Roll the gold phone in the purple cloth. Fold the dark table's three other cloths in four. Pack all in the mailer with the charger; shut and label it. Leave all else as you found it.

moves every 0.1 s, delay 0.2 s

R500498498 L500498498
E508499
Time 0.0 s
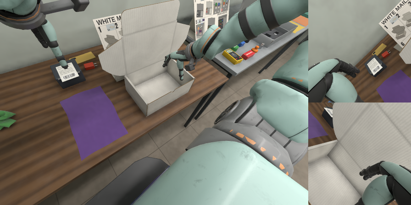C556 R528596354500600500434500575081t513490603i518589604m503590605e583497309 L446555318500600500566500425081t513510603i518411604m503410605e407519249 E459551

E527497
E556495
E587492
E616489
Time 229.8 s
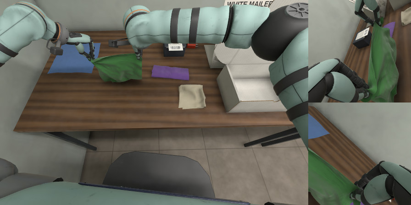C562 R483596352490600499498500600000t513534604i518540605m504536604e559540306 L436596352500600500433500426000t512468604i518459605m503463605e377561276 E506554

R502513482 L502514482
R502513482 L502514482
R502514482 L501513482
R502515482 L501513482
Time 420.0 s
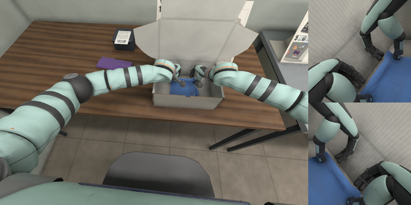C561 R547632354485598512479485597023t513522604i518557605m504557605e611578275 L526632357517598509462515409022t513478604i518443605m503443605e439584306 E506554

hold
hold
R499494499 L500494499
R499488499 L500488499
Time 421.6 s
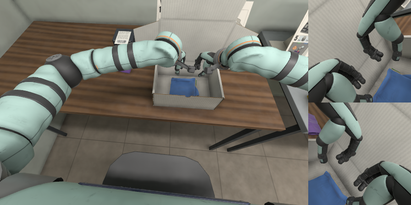C561 R544604342488599501479496598022t513522604i518557605m504557605e617558277 L524604344512599499462504407022t513478604i518443605m503444605e436570312 E506554

hold
R499498499
Lt500503500i500497500m500496500
R502498498 L494498499t500509500i500491500m500491500
R505497497 L486498499t500514500i500486500m500486500
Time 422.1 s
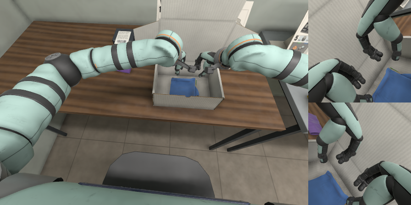C561 R544603341488599501479497598022t513522604i518557605m504557605e617558277 L524603343512599498462503407022t513478604i518443605m503443605e436570312 E506554

R510496496499500499500 L475498500500499501500t500518500i500483500m500483500
R514495495499499499500 L466498502500498502500t500519500i500482500m500482500
R517494494 L461499504t500518500i500483500m500481500
R519495494499499499500 L459499505501499502500t500514499m500486500
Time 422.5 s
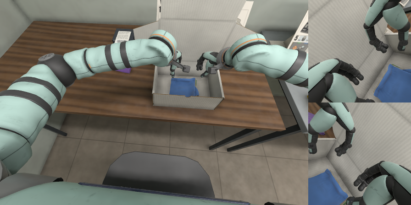C561 R548603340489599500478498598022t513522604i518557605m504557605e620556274 L516603344511599499463503407053t513493604i518428605m503428605e427569311 E506554

R519495493499499498500 L459499505501498503500i500493499
R519494493 L460498507500498502500i500497499
R519494493499499499500 L461498508500498502500
R519495493499499498500 L462499508500498502500
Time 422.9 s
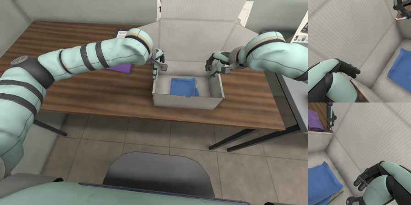C561 R556601338490600499477499597022t513522604i518557605m504557605e625552268 L498603346508600500465503406081t513509604i518413605m503412605e412568307 E506554

R519495492500499498500 L462500509500498502500
R520494492500499498500 L461501510500498502500
R521493492500498498500 L461503512500498502500e477492487
R521493491 L462506514501499502500
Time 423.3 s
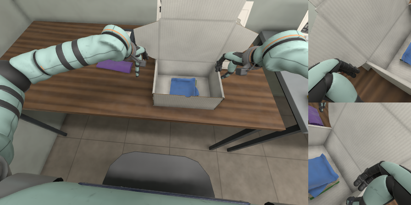C561 R565599335493600498475500597022t513522604i518557605m504557605e628547261 L481604351505600500468502405081t513510603i518411604m503411605e400565301 E506554

R521493491500499499500 L463509516501499502500
R520493491501498498500 L464511518500498502500
R519495491501498498500 L466512520500498502500
R518496492500499498500 L470513521501498502500
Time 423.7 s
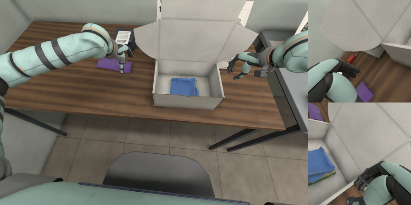C561 R575596332495600499473500596022t513522604i518557605m504557605e631542252 L465607358503600501470501405081t513510603i518411604m503411605e392564295 E506554

R516497494500499498500 L474513522
R514499495 L477514523
R512499495500500499500 L479516526
R511498495 L480518528
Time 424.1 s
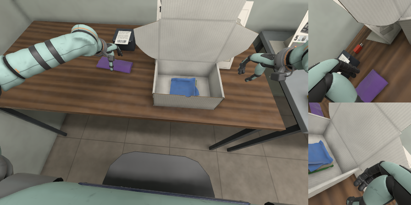C561 R584596329498600499471500596022t513522604i518557605m504557605e633538247 L451614369501600501472501404081t513510603i518411604m503411605e391565294 E506554

R509498495500500499500 L483519528
R508499496500500498500 L487518527
R505499497 L491513521
R503499498 L495507514
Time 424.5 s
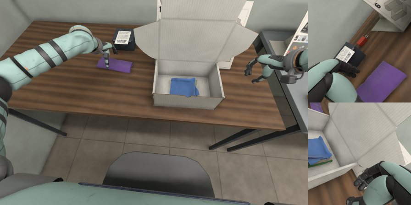C561 R588595327499600500471500596022t513522604i518557605m504557605e633536243 L443622380501600501472501404081t513510603i518411604m503411605e397569297 E506554

L499503506
hold
hold
hold
